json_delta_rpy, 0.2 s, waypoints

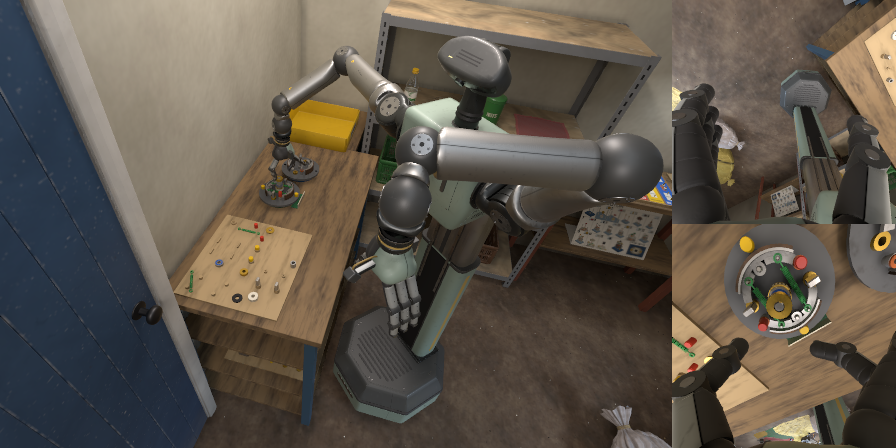R 280 -634 155, -1 -1 -100, -96 -26 1, 60, tips 0 -46 144, 23 103 129, 0 32 132, -23 102 130. L 493 265 546, 0 0 -100, 0 -100 0, 126, tips 0 76 145, 23 -74 147, 0 -74 147, -23 -74 147. Base. Camera 821 558 1135, -41 -59 -70, -86 51 8

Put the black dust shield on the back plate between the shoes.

{"right": {"position": {"x": 78.0, "y": 86.2, "z": -1.0}, "rotation": {"roll": 0.2, "pitch": -0.5, "yaw": -18.8}, "grip": 0.38, "thumb": {"thumb_x": 0.0, "thumb_y": 10.2, "thumb_z": -11.5}, "middle": {"middle_x": 0.0, "middle_y": -1.3, "middle_z": -0.6}, "ring": {"ring_x": 0.0, "ring_y": -0.6, "ring_z": 0.2}}, "left": {"position": {"x": -0.3, "y": 0.4, "z": 0.4}, "rotation": {"roll": -0.1, "pitch": -0.1, "yaw": 0.0}}}
